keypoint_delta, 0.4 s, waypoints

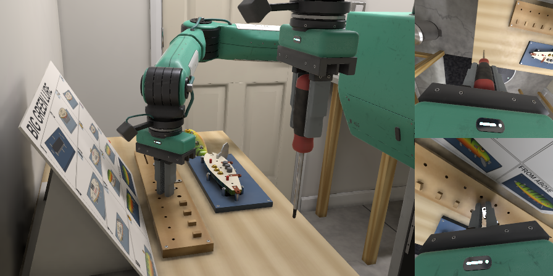R -72 375 729, 0 100 0, -85 0 53, 9. L 133 157 501, 1 100 0, -26 0 96, 29. Base. Camera 387, 1 34 94, 100 -3 0

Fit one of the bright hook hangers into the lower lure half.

R500487500496501502503501497 L500500500503500490497500510 B500500500
